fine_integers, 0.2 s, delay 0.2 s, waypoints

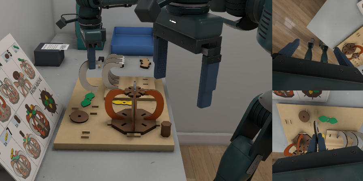R 459 -419 181, 0 0 -100, -23 -97 0, 5. L 512 94 338, 0 0 -100, 0 -100 0, 110. Base. Camera 820 475 563, -45 -77 -44, -87 50 2
45923,-41902,18112,31192,-3687,-12,546,51187,9354,33839,-31411,-3,-8,11000,0,0,0

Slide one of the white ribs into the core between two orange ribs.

50168,-32550,18221,31429,965,101,46,51177,9356,33840,-31416,-2,-1,11000,53,1,8
